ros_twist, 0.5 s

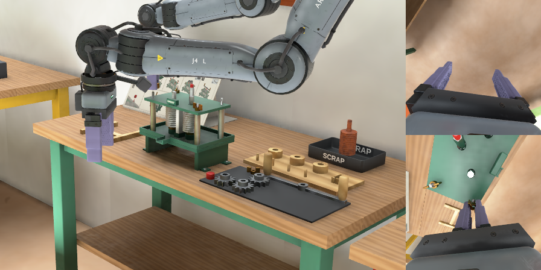R 538 -554 215, 0 0 -100, 6 100 0, 14. L 536 139 243, 0 0 -100, 0 100 0, 94. Camera 230 1414 673, 8 -95 -29, -100 -9 2

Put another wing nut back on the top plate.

right_twist: {linear: {x: 0.002, y: 0.001, z: -0.024}, angular: {x: 0.02, y: 0.00, z: 0.02}}
right_gripper: {position: 0.000}
left_twist: {linear: {x: 0.000, y: 0.000, z: 0.000}, angular: {x: 0.00, y: 0.00, z: 0.00}}
left_gripper: {position: 0.094}
